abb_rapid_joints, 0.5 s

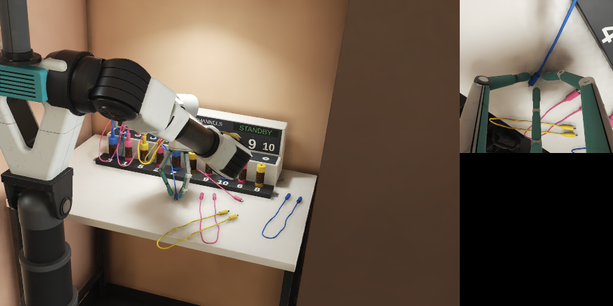R joints 45 33 -59 97 64 -108 126, 490 -179 19, -26 -5 -96, 30 -95 -3, 26, tips 0 -20 199, 17 10 199, -17 10 200. Torso joints 494. Base. Camera -886 -646 864, 88 19 -43, 25 -97 8
MoveAbsJ [44.8,32.5,-59.0,97.0,63.8,-107.8,126.1], vmax, fine, tool0;
g_MoveTo 26.4;
Set_thumb [0.0,-19.6,199.4];
Set_index [16.9,10.3,199.5];
Set_middle [-16.9,9.9,199.7];
Set_torso [493.9];
Set_base [0.0,0.0,0.0];

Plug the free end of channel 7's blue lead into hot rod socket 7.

MoveAbsJ [46.7,33.5,-64.3,94.6,65.5,-102.6,126.4], vmax, fine, tool0;
g_MoveTo 16.2;
Set_thumb [0.0,-14.6,199.4];
Set_index [12.9,7.4,200.0];
Set_middle [-10.6,6.1,199.7];
Set_torso [493.0];
Set_base [0.0,-0.1,0.0];
